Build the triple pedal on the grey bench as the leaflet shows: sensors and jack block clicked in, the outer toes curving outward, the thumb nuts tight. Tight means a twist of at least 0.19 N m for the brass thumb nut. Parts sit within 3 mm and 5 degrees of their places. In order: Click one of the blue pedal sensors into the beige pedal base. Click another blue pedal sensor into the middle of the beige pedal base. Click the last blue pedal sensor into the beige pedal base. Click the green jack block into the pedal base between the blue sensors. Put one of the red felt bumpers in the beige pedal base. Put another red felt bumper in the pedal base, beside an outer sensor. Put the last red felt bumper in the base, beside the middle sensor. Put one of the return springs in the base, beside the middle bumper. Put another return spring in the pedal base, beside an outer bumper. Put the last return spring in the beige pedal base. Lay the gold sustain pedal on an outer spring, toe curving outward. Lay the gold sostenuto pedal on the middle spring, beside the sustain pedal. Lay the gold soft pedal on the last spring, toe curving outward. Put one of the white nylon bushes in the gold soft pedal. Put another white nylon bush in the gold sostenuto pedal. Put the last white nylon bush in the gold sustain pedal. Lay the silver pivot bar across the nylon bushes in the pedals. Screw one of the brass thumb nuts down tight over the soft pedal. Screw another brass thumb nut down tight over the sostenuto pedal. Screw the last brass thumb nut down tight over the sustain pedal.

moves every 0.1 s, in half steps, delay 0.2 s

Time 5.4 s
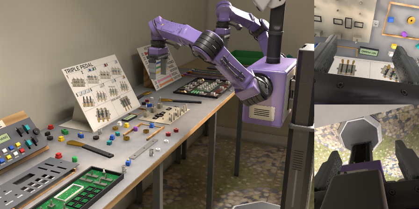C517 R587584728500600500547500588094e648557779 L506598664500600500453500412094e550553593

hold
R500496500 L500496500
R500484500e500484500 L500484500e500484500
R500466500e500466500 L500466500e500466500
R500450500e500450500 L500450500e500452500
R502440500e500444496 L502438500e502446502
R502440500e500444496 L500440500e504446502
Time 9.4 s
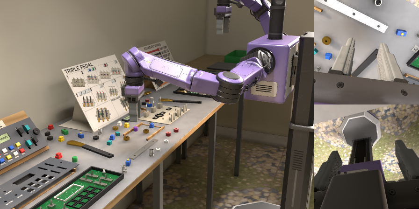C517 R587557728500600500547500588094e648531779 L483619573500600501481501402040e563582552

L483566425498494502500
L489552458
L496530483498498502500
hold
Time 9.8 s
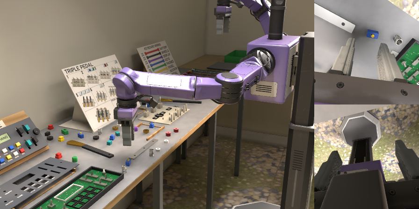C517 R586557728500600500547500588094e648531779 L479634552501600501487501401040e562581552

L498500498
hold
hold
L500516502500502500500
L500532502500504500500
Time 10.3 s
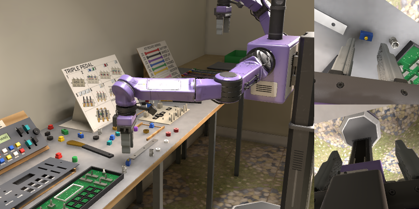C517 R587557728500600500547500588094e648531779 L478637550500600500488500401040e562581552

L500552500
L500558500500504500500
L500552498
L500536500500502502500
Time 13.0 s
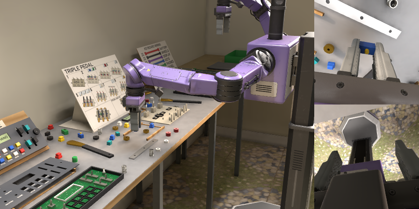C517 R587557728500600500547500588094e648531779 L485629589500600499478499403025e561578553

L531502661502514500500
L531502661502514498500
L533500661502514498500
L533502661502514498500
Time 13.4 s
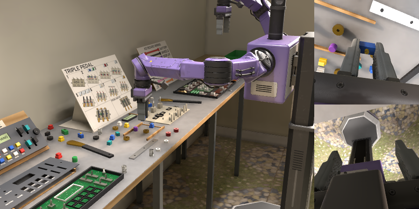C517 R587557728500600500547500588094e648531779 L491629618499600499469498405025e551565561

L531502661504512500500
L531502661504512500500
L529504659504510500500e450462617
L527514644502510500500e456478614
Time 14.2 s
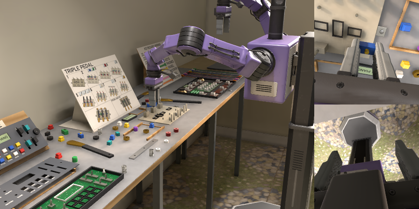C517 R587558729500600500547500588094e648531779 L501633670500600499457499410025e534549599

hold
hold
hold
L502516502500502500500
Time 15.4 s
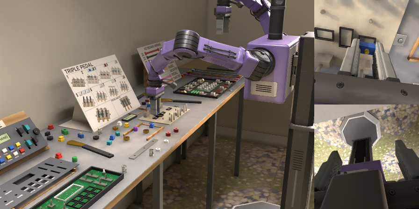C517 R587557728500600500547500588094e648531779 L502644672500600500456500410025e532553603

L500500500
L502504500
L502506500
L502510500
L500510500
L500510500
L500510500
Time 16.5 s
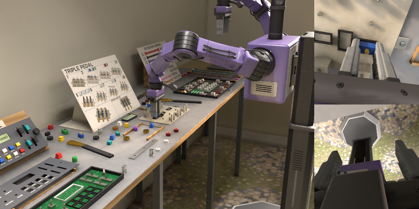C517 R587557728500600500547500588094e648531779 L502648672500600500456500410025e531554604

hold
hold
L500502500
L500506500
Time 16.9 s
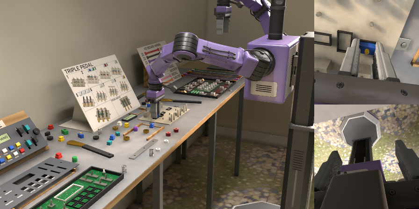C517 R587557728500600500547500588094e648531779 L502648672500600500456500410025e531555603

L500510500
L500514500
L500518500500500500500
L500522500
L500528500
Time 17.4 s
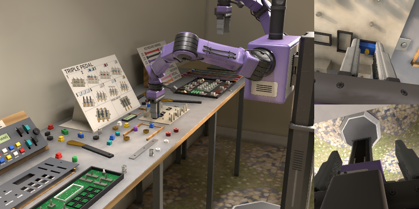C517 R587557728500600500547500588094e648531779 L502648672500600500456500410025e531555604

L500530500
L496502502
L498502500
hold
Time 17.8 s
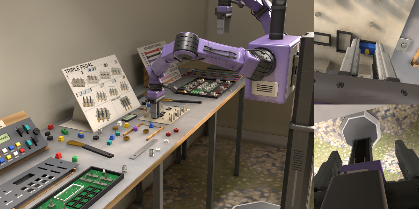C517 R587557728500600500547500588094e648531779 L502649672499600500456500410025e531555604

hold
hold
hold
L500502502
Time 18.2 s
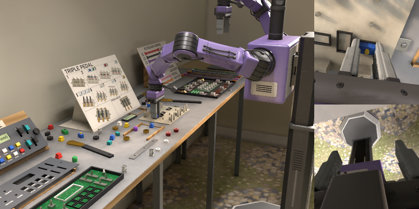C517 R587557728500600500547500588094e648531779 L502649672500600500456500410025e531555604

L500498500
L500496500
L500494500
hold
hold
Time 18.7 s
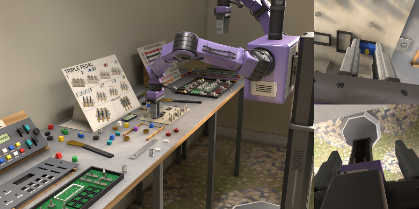C517 R586557728500600500547500588094e648531779 L502649672500600500456500410025e531555604

L502498500
hold
hold
hold
L500500500500500500500
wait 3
L500500500500500500510
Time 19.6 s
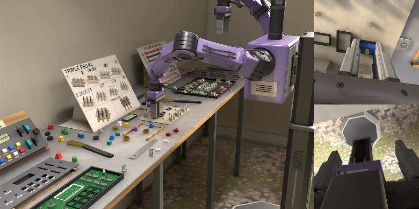C517 R587557728500600500547500588094e648531779 L502649672500600500456500410025e531555604

L500500500500500500506
hold
hold
hold
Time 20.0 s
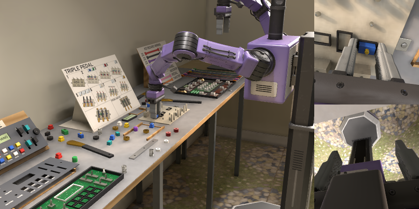C517 R587557728500600500547500588094e648531779 L502649672499600500456500410031e531555604

hold
L502476498
L502450498500500500509
L501430490
L504428480e518470468
L508440467500494500500e519478456
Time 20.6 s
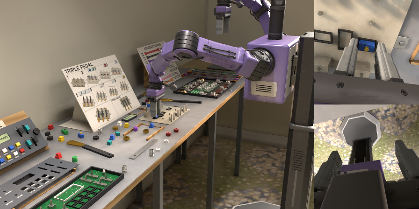C517 R586557728500600500547500588094e648531779 L502645672499600500456500410040e532553603

L510454453500486500500e520484448
L512472435498476498500e526490437
L516482419498468498500e531496425
L521492394498452498500e544506403
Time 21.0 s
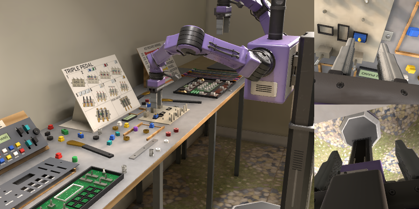C517 R587557728500600500547500588094e648531779 L503634667499600501459500409040e535548595

L525498372500438500500e559520382
L529500360500434500500e570544371
L530502367498440500500e576572374
L525502394498456498500e564590401
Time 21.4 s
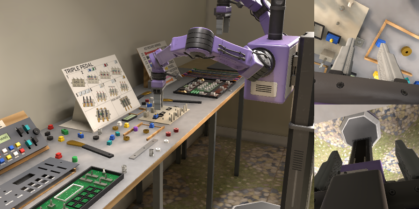C517 R587557729500600500547500588094e648531779 L506631649499600500485500401040e543549578

L519504428498472498500e549594431
L509502463e526562465
Le507526491
L500502496
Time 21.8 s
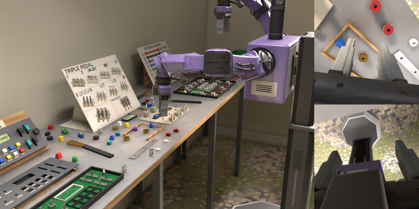C517 R587557728500600500547500588094e648531779 L511631629499600501516501401040e555564558

hold
hold
hold
B500500504
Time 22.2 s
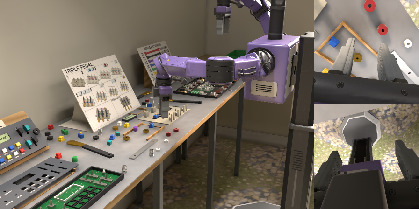C517 R587557728500600500547500588094e648531779 L511631627500600500517500402040e556568556

B500500512
B500500521
L500500498 B500500529
L500500496 B500500537
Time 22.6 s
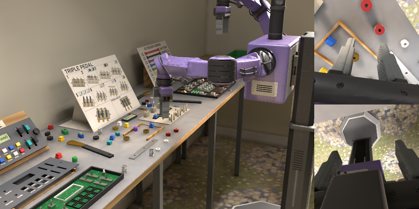C517 R585557727500600500546500589094e646531779 L512631624500600500519500402040e557568555

R498500498 B500500545
B500500553
B500500559
L500500498 B500500565
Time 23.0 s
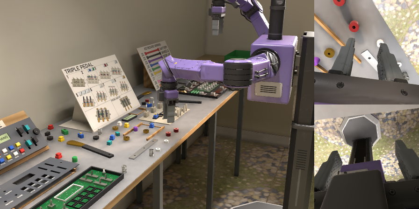C517 R576557718500600500533500594094e629531778 L518631606500600500532500405040e573568544

B500500570
L502500498500498500500 B500500575
B500500579
B500500582
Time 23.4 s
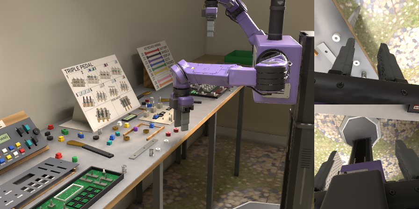C517 R566557704500600500514500599094e606531772 L531631582500600500551500414040e598569532

B500500584
B500500585
B500500586
B500500586
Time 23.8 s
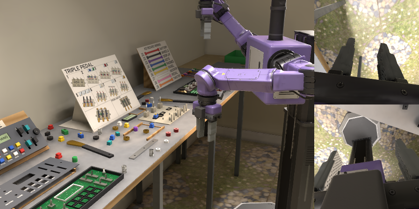C517 R558557683500600500489500599094e580531759 L553631557500600500571500429040e631569524

B500500585
B500500582
B500500579
B500500575
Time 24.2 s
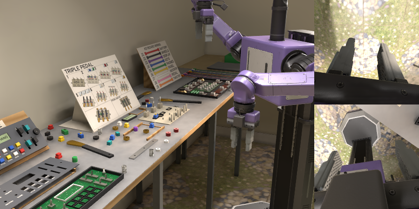C517 R555557661500600500465500594094e557531740 L582631538500600500586500449040e664569525

B500500571
B500500565
B500500559
B500500553
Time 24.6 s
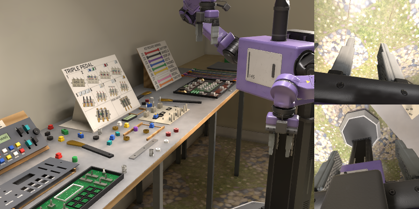C517 R556557645500600500448500586094e545531725 L605631528500600500594500466040e686569530

L498498500 B500500546
B500500538
R500500502 B500500529
L498500502 B500500521
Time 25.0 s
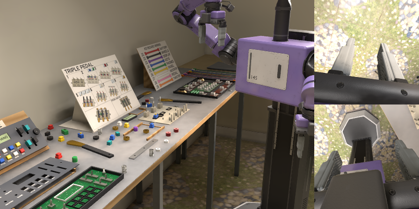C517 R560557631500600500435500576094e535531706 L627631523500600500598500481040e709569540

B500500512
L498500502500502500500 B502500505
R498500502 B509500500
B520500499
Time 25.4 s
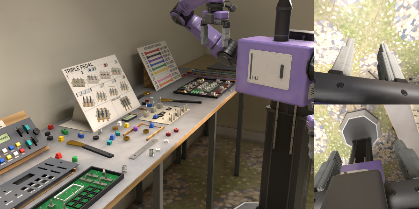C517 R561557627500600500432500573094e533531701 L633631523500600500599500485040e714568543

B534500500
B546500500
B555500500
B561500500
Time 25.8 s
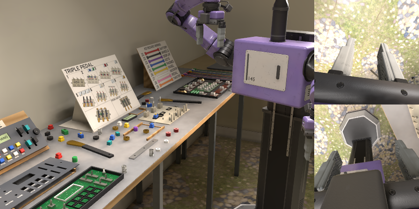C517 R554557621500600500432500573094e527531696 L626631516499600500599501484040e708568537

L498500500 B565500501
B566500501
B564500501
B558500500
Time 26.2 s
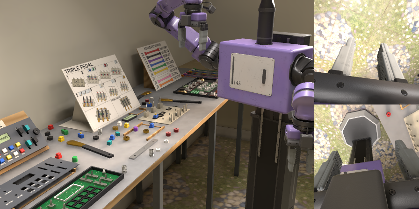C517 R534557603500600500432500573094e509531679 L606631498500600500599500485040e690568521

B550500500
B540500500
B529500500
B515500500
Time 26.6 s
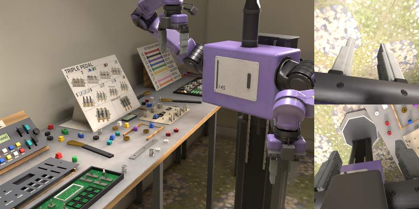C517 R515558585500600500432500573094e488531660 L587632481500600500599500485040e669568501

B504500499
B499500495
B499500488
B500500481
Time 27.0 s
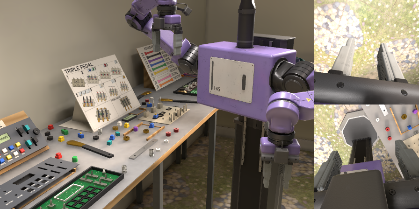C517 R513558583500600500432500573094e485531657 L584632479500600500599500485040e666568499

B500500475
L496500500 B500500470
B500500465
R503498504 B500500459
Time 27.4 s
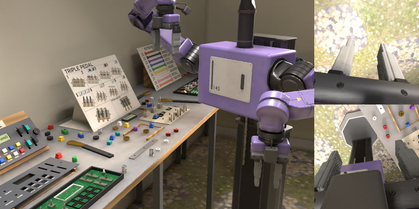C517 R511558588500600500436500577094e487531662 L577632480500600500598500479040e660568496

B500500454
B500500449
L498500500 B500500444
R500500502 B500500439
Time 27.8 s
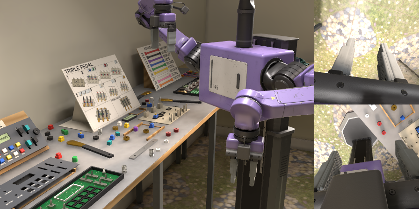C517 R509557599500600500446500584094e494531675 L560631483500600500594500467040e646567489

B500500435
L500500502 B500500431
B500500427
B500500424
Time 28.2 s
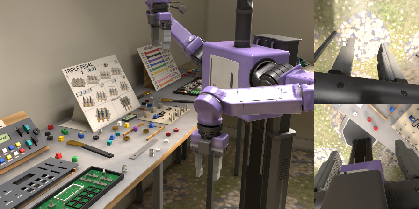C517 R507557615500600500463500593094e505531692 L537631492500600500587500451040e623567482

R500500502 B500500421
B500500418
B500500416
B500500414
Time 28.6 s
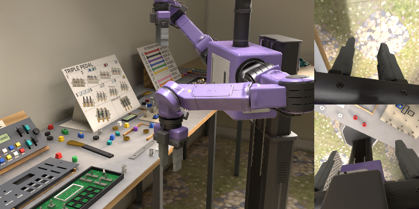C517 R510557638500600500487500599094e530531715 L507631512500600500571500430040e585567480

B500500413
B500500412
L500498502 B500500411
B500500410
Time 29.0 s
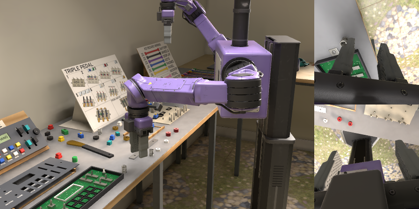C517 R517557657500600500509500600094e550531725 L486631534500600500554500416040e559567485

B500500411
L500500500 B500500412
B500500412
B500500413
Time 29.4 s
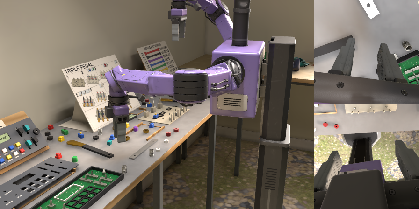C517 R532557678500600500538500593094e587531735 L467631569500600500528500404040e519566504

B500500416
B500500418
B500500421
B500500423
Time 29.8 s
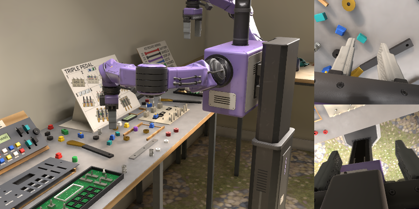C517 R549557692500600500559500581094e617531733 L460631603500600500503500400040e494566527

B500500427
B500500431
L500500498 B500500435
B500500439
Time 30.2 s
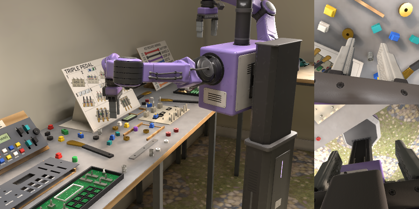C517 R565557700500600500574500568094e636531728 L460631629500600500484500401040e481566545

B500500443
B500500448
B500500454
R498500500 B500500459
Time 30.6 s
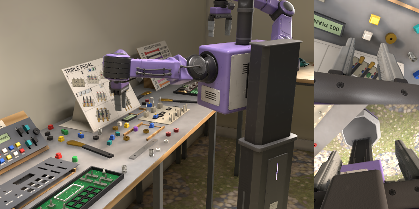C517 R580557704500600500584500554094e656531719 L464631653500600500467500406040e470567567

B500500464
B500500470
L500500498 B500500476
B500500482
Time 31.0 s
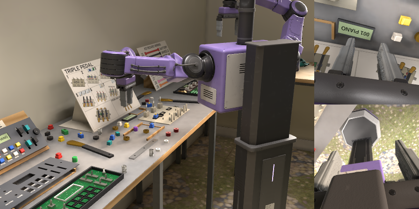C517 R590557705500600500590500544094e668531711 L469631668500600500456500410040e465567583

R498500498 L498500496 B500500487
L498500498
hold
hold
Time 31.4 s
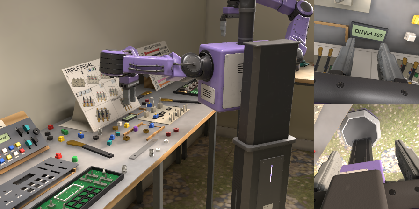C517 R594558705500600500592500539094e674531707 L472631674500600500452500412040e463568590

hold
hold
L490500481500494500500
L479500457500488500500e512604451
L463500423500472500500e535656426
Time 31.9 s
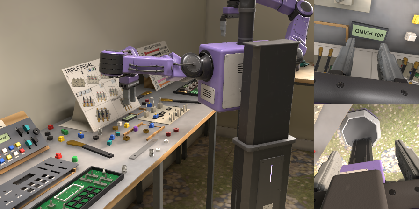C517 R594558705500600500592500539094e673531707 L472631673500600500452500412040e463570589

L447500391500458500500e561654415
L435500369498440500500e578624407
L431500357498430502500e583582409
L427500354496422502500e579542415
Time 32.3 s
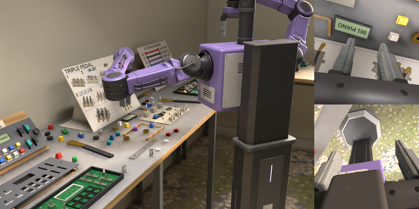C517 R594557705500600500592500539094e673531707 L466631662501600501465502406040e469591579

L422500358496418502500e570512424
L421500374496424500500e554494440
L418500391496432500500e534476456
L414500413496442500500e513476475
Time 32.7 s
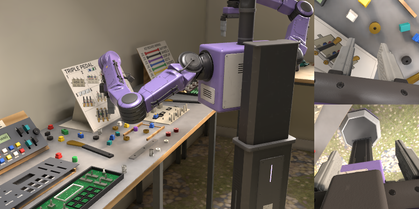C517 R594558705500600500592500539094e673531707 L453631637500600502511502401040e483603562

L410500429498448502500e499482492
L412508445498456502500e489494507
L420518458498466502500e486504514
L443530473498476502500
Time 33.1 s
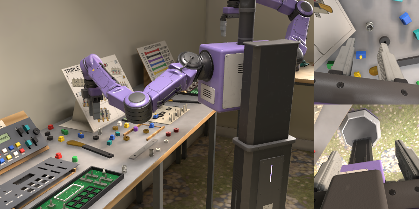C517 R594558705500600500592500539094e673531707 L437631620501600501548500412040e487600557

L465534486500484502500
L487526492500490502500
L496512500
hold
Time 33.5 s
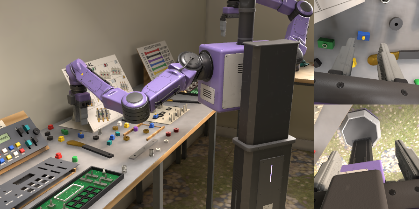C517 R594558705500600500592500539094e673531707 L426636614500600500563500422040e486601559

hold
hold
L498516502500498500500
L498532504500496500500
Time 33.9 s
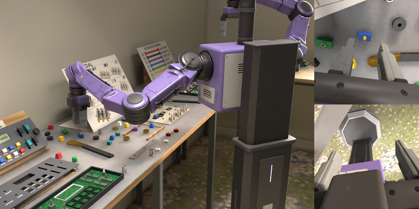C517 R594558705500600500592500539094e673531707 L425637614500600500564500424040e486602559

L498548504e507522507
L498552504500496500500e509528507
L500546502e509526507
L500536500
